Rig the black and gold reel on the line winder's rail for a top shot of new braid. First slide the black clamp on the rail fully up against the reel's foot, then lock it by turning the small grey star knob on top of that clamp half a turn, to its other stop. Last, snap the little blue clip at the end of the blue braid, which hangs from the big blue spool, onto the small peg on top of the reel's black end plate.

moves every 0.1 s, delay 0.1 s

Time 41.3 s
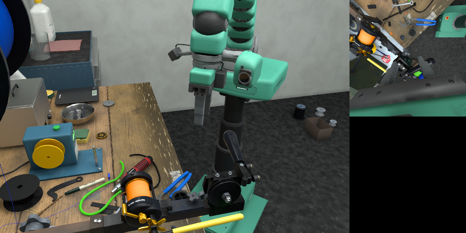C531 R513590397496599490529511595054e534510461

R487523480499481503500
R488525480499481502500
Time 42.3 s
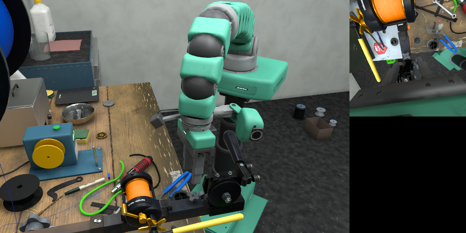C531 R508614376496599488468510594047e528541442

hold
hold
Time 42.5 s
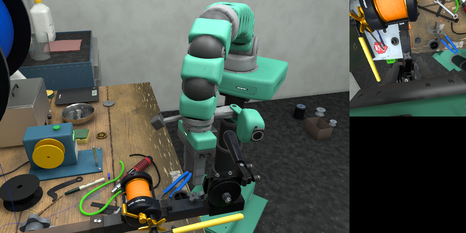C531 R508615376496599487467511594047e528541441

hold
hold
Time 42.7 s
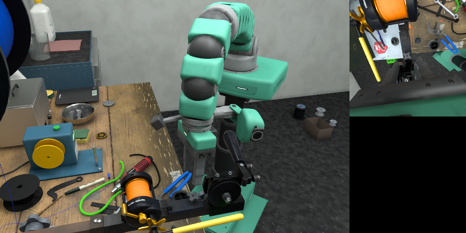C531 R508615376496599487467511594047e528541441

hold
hold
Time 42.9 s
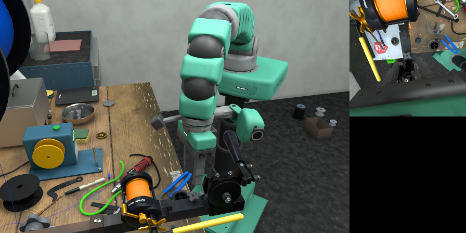C531 R508615376496599487467511594047e528541442

R501497501
hold
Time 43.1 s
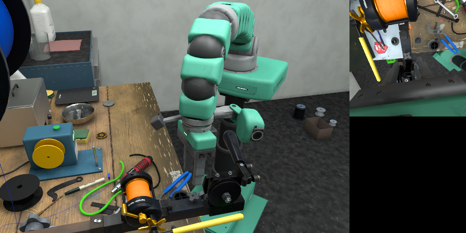C531 R508614376496599487467511594047e528541441

R501497501
hold
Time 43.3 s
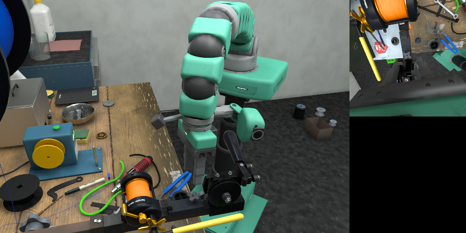C531 R508614376496599487467511594047e528541442

hold
hold
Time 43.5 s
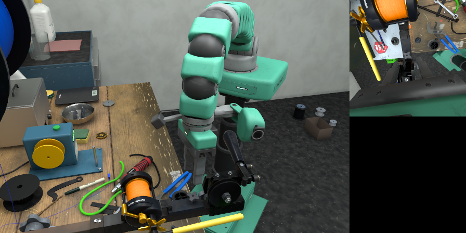C531 R508614376496599487467511594047e528541442

R501506499
R501514497499500500497
